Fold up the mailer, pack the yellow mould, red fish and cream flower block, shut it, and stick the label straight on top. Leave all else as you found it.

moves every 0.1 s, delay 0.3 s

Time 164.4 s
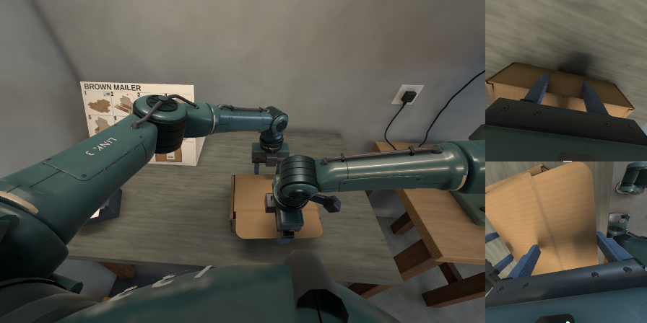C547 R521621313500597523502523403103e591544287 L517635358500600491600500503060e461555321 E515546

R500504530501501499500
R501506530494501499500 L503501491
R502509524488500500500
R502512518486500500500
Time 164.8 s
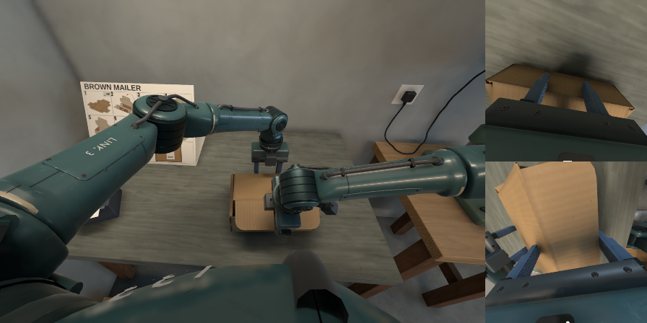C547 R521621322499592539502539408106e591545287 L517635359500600492600500503060e461554322 E515546

R502515513488500500500
R501517508488500499500
R501513505488501499500
R501510502489501499497
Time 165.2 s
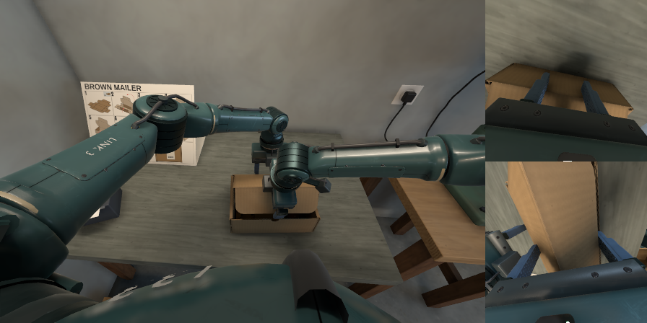C547 R521621331499595531502531405102e588544289 L518635358500600492600500502060e461554322 E515546

R501508501490500500500
R501508498491500500500
R501506496492500500507
R501507495491500500500
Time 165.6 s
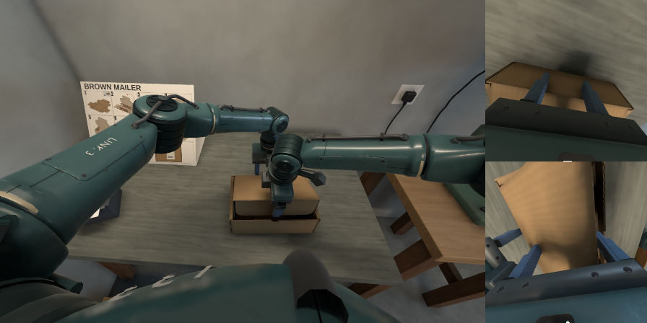C547 R521624333500598518501518402098e584547290 L518635357500600491600500502060e461554322 E515546

R501507495490500500500
hold
hold
hold
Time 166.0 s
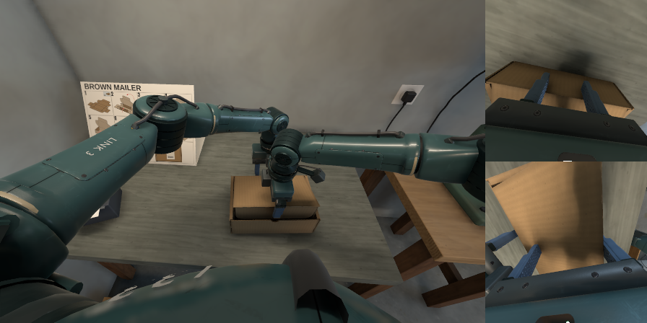C547 R521625332499599510502510401100e583548290 L518635357500600490600500502060e461555322 E515546

hold
hold
hold
R501508497493500499504
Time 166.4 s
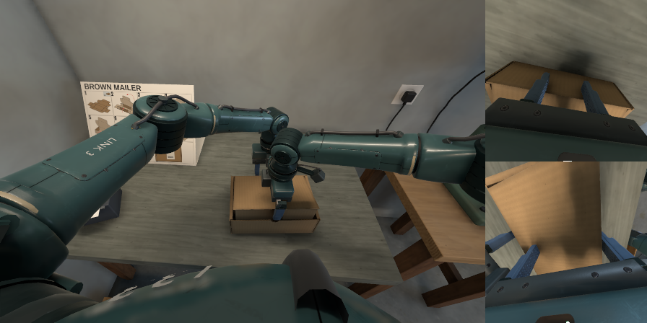C547 R521625331499600508502508400106e583548290 L518635357500600490600500502060e461555322 E515546

R501509495490500499500e491504503
R501508496
R501508497494500500500
hold
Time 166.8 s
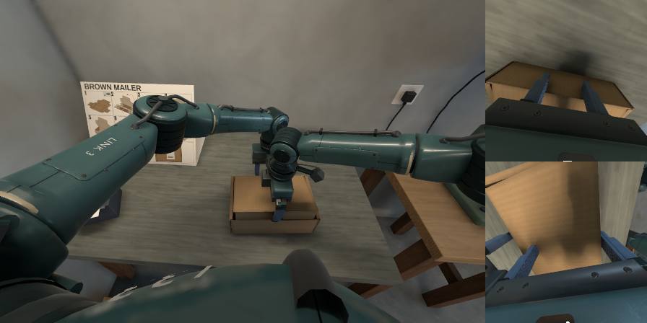C547 R521626330500600504502504400110e582549291 L518635357500600490600500502060e461555322 E515546

hold
L486497504
R501506496 L469493508499500500496
R500500494496500499500 L454491512501498501500e460487508
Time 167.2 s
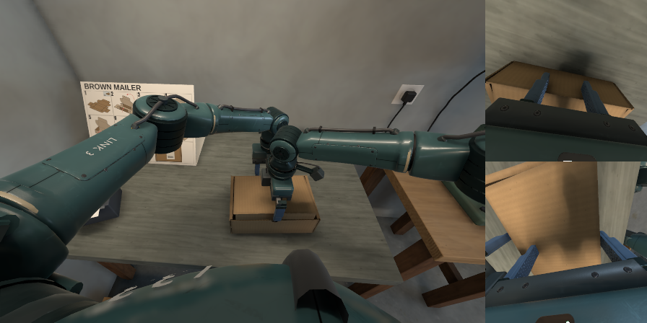C547 R521625330500600502501502400110e581548291 L518635357500600490600500502060e461554322 E515546

R499491489498500499495 L446492511503494503500e455484506
R499481482503499500500 L442493509508485507500e454480502
R500476477508500500494 L439494506514476512496
R501483471510500500500 L438494505516472514500
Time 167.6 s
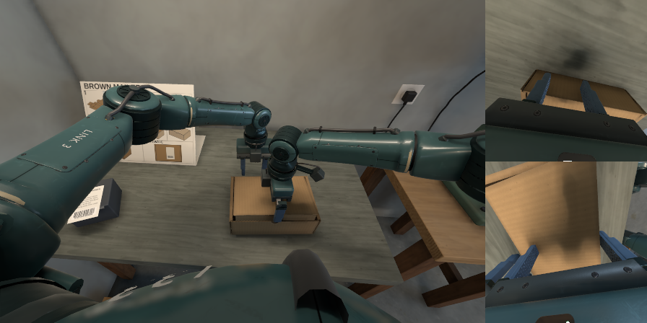C547 R521625328500600501501501400110e582548290 L502631360499600492600501504056e449551323 E515546

R501493470509500501500 L438495504516472514500
R501506478505500500500 L438495499516472514500
R500517487 L439495494517472513496e474488493
R499521492 L442495486519473511500e468496490
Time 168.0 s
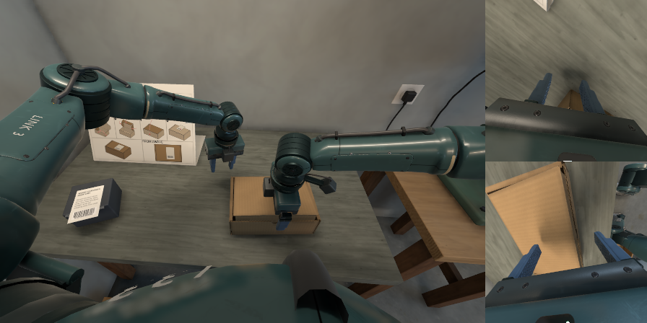C547 R521617318500599515502515401100e588542288 L476629363482598509590513541052e431542323 E515546

R500520495 L446495478521475508500e462503486
R500518497 L450497471525480502500e453508479
R500517499e500507500 L455497468529484498496e448514471
R500513499 L456496466531485496500e451521465
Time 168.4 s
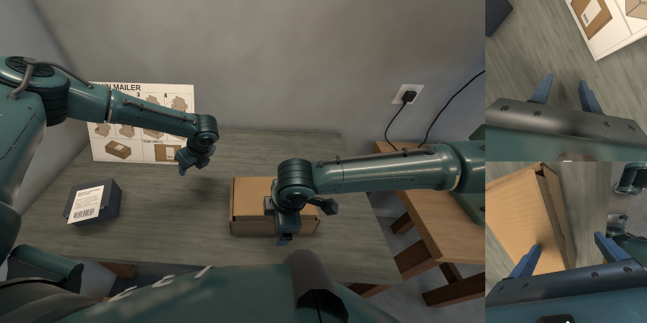C547 R521624312500598517502517402100e590545287 L449627358458588522562510577048e417539319 E515546

R500509500 L457496466532485495500e456519463
R500505500 L458496466530487491500e456517454
R500502499 L458497466527490487496e454510443
R500495499 L460498467522495480500
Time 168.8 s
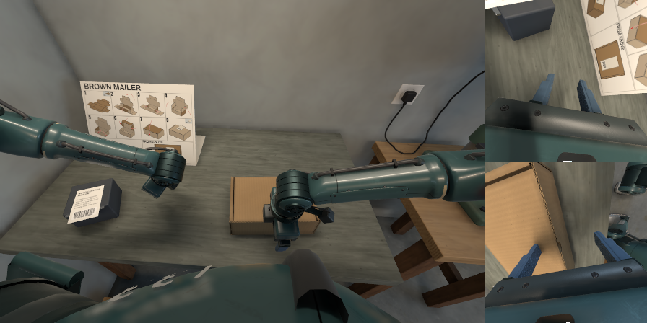C547 R521630312500598518502518402100e589548287 L429624343452574547540471587044e395544306 E515546

R501487500499500500491 L465499468518500475500
R505484507e502494500 L468497469517503474500e471469415
R509488515498500500500e505492498 L469496471516504475500
R514490522497500501487 L468496471514503478495
